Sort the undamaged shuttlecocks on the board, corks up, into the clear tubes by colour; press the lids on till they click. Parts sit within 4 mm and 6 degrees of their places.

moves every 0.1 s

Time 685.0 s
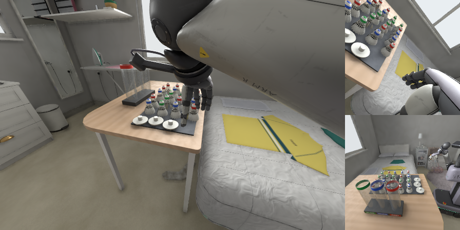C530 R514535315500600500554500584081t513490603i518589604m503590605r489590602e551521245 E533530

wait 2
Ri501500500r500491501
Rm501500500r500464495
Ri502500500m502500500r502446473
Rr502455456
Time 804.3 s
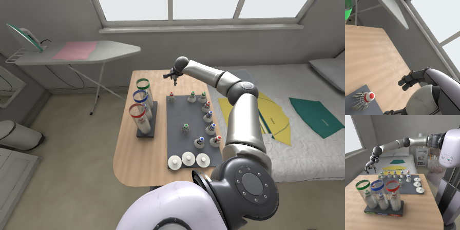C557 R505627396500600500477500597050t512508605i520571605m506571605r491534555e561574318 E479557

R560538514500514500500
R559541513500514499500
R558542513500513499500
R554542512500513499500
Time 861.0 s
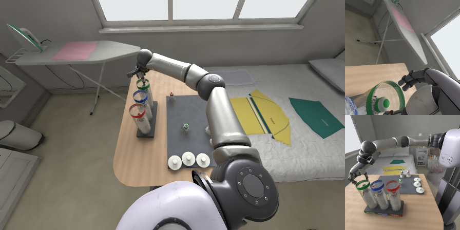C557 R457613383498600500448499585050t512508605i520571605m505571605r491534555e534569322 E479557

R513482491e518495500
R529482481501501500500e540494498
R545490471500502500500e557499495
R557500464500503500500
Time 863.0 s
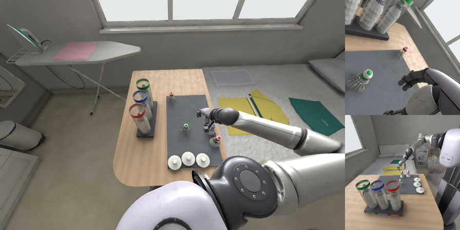C557 R545640329499600500461500592050t513508605i520571605m505571605r491534555e606571263 E479557

R561530462500504499500
R558530464
R554529466500503499500
R544526472
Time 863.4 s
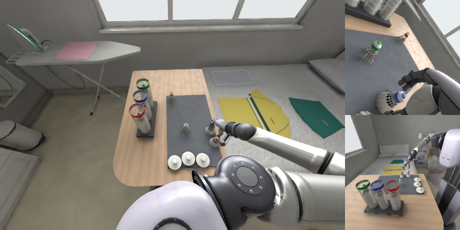C557 R563649318500600500464500593050t513508605i520571605m505571605r491534555e606565246 E479557

R532522480
R519515488
hold
hold
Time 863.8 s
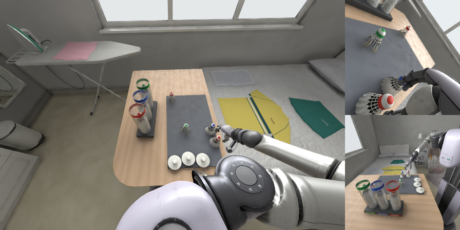C557 R570654314500600500464500593050t513508605i520571605m505571605r491534555e605563242 E479557

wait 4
R498500501
R497500502
hold
R498500502
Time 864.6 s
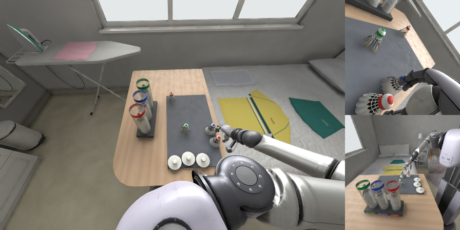C557 R570654315500600500464500593050t513508605i520571605m505571605r491534555e605563242 E479557

hold
hold
hold
R499510500t500505500i500494500m500495500
R499519499
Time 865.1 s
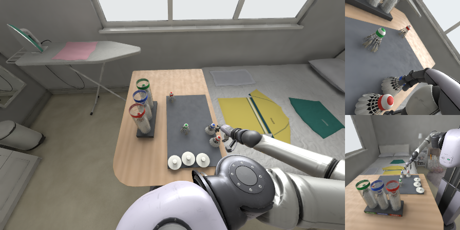C557 R570655315500600500465500593049t513508605i520570605m505570605r491534555e605564243 E479557

R499525499m500495500
R499524500t500504500i500495500m500495500
R499517500t500504500i500495500m500495500
Rt500504500m500495500
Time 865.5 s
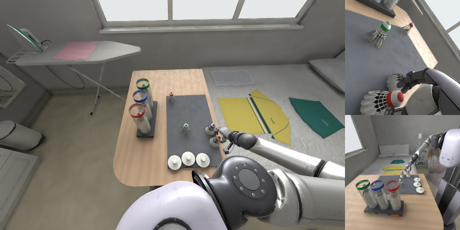C557 R570662315500600500465500593037t513514605i520563605m505563605r491534555e606570244 E479557

Rt500505500i500496500m500495500
Rt500505500i500496500m500495500
Rt500505500i500496500m500495500
Rt500505500i500496500m500495500
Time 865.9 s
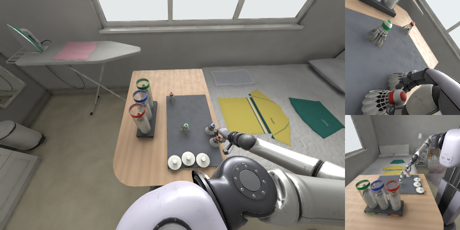C557 R570663314500600500465500594026t513519605i520558605m505557605r491534555e606571244 E479557

Rt500505499i500496500m500495500
R498497501t500506499i500496500m500495500
R498488501t500500499i500496501m500501500
R496475503500499500500t500503499i499500500m500498499
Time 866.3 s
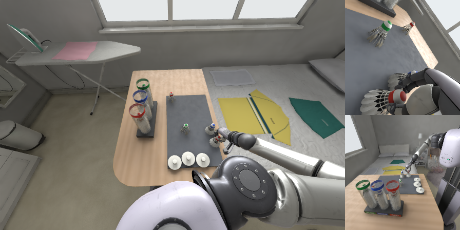C557 R569662315500600500464500593021t513521605i520555606m505555606r491534555e606570244 E479557

R492459506500498500500r500500499e497468502
R486445511500496500500e495458504
R478438515500495500500t500503500r500500498e494457506
R471435519500493500500e493462509
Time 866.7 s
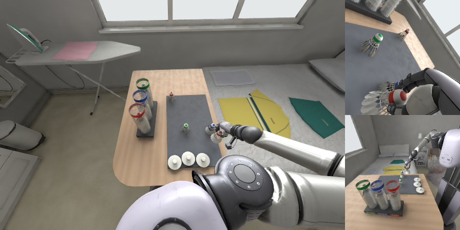C557 R567647317500600500462500592022t513521604i519556605m505555605r491534554e605558245 E479557

R464436521500493500500
R460439523500493500500
R455442523500493500500
R451445523500493500500
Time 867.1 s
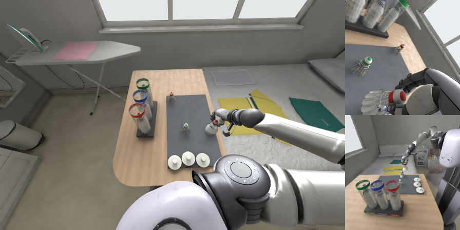C557 R555628324501600500455500589022t513521605i519556605m505555605r491534553e604552248 E479557

R447448522500493500500
R443451521500493501500
R440455520500494501500
R438458519500494501500
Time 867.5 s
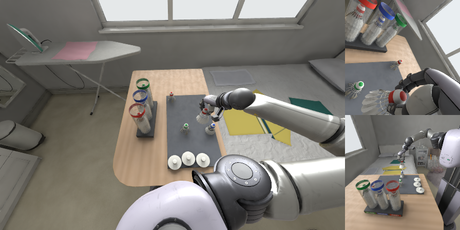C557 R539613331500600500449500586022t513521605i519556605m505555605r491534553e605558261 E479557

R435462517500494500500
R433465515500494500500
R430469512501494500500e464534581
R428473510501494500500e452527579
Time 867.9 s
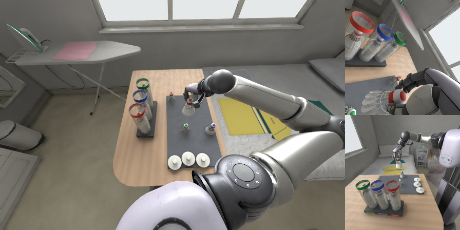C557 R518601336500600499443501582022t513521605i519556605m505555605r491534553e598570285 E479557

R426477507501493500500
R425480504500493500500
R424484501500493500500
R423488499500493500500
